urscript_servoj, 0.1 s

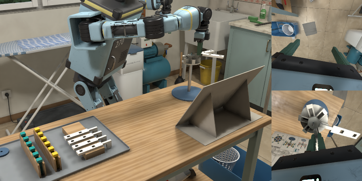R joints 117 -4 -87 59 -85 95 -118, 537 60 259, 0 1 -100, -2 100 1, 9. L joints 112 129 -80 133 -83 99 -126, 162 539 239, 0 0 -100, -77 64 0, 110. Torso joints 459. Base. Camera 911 -1512 770, -39 82 -42, 90 43 0
servoj([2.0343, -0.0628, -1.5234, 1.0366, -1.4906, 1.6586, -2.0540]) # right
rq_move(235) # right
servoj([1.9503, 2.2577, -1.4041, 2.3127, -1.4566, 1.7232, -2.2065]) # left
rq_move(0) # left
set_torso([0.459])
set_base([0.000, 0.000, 0.0000])

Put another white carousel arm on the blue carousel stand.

servoj([2.0193, -0.0596, -1.5316, 1.0462, -1.5000, 1.6444, -2.0492]) # right
rq_move(255) # right
set_base([0.000, 0.000, -0.0001])
